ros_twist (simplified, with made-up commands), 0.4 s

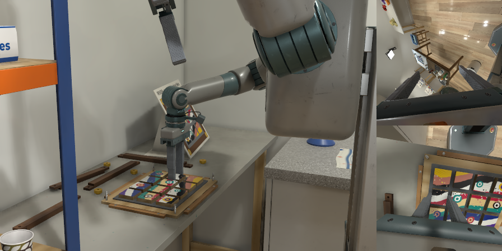R 460 -384 30, 0 0 -100, 15 99 0, 49. L 273 261 519, -41 65 -64, -1 -70 -71, 128. Base. Camera 35 999 539, 26 -94 -23, -96 -27 1

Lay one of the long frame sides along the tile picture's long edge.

right_twist: {linear: {x: 0.000, y: -0.001, z: 0.031}, angular: {x: 0.00, y: 0.00, z: 0.00}}
right_gripper: {position: 0.064}
left_twist: {linear: {x: 0.000, y: -0.001, z: 0.000}, angular: {x: 0.00, y: 0.00, z: 0.00}}
left_gripper: {position: 0.128}
cmd_vel: {linear: {x: 0.000, y: 0.000}, angular: {z: 0.000}}
